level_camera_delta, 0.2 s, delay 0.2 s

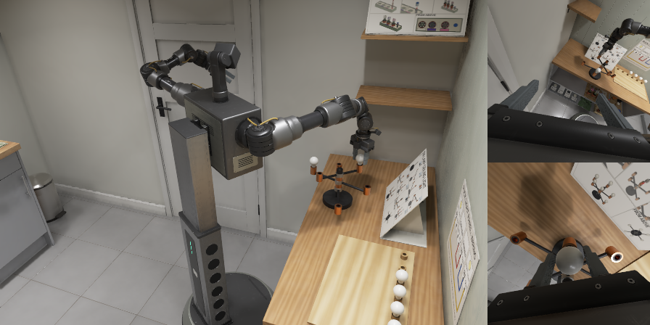R 523 964 1646, 0 100 1, 55 1 -84, 54. L -108 667 2105, 81 56 -19, -14 -13 -98, 110. Base. Camera 1186, -3 50 87, 100 5 0

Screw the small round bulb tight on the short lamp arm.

R500500500500440499481 L500500500 B500500500
